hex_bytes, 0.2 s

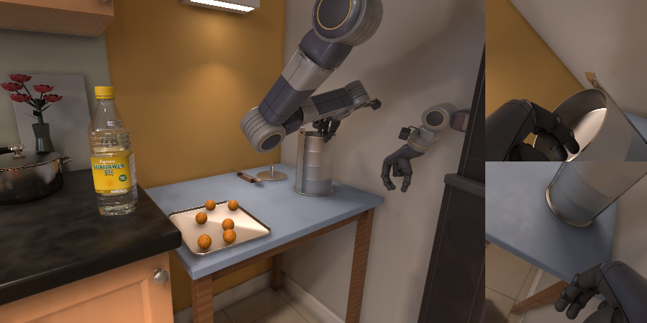R 478 296 799, 8 99 -15, -41 17 89, 25, tips 15 26 124, 23 67 125, 6 67 125, -10 40 66, -21 39 59. L 297 172 983, -8 93 36, 17 37 -91, 14, tips 15 -33 124, 25 -61 125, 7 -62 125, -10 -42 57, -22 -41 52. Base. Camera 403, 0 26 97, 100 0 0

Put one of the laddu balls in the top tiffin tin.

800800800800800800BC98008008008008008008008008008008008008008008007B97936CE7DD7C67F6BC38037EE80D8008008007FF81480980280F83180A80181E800800800
